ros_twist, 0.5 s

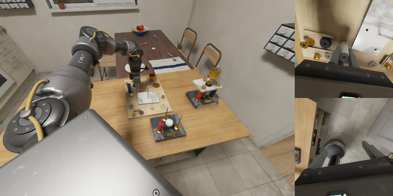R 527 -352 265, 0 0 -100, 0 -100 0, 110. L 547 531 62, 0 0 -100, -62 -79 0, 25. Base. Head 41 48. Camera 110 52 638, 51 44 -74, 65 -76 0

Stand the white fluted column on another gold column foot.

right_twist: {linear: {x: 0.000, y: 0.000, z: 0.000}, angular: {x: 0.00, y: 0.00, z: 0.00}}
right_gripper: {position: 0.110}
left_twist: {linear: {x: 0.000, y: -0.003, z: 0.185}, angular: {x: 0.00, y: 0.00, z: 0.00}}
left_gripper: {position: 0.020}
cmd_vel: {linear: {x: 0.000, y: 0.000}, angular: {z: 0.000}}
head: {pan: 0.00, tilt: 0.00}
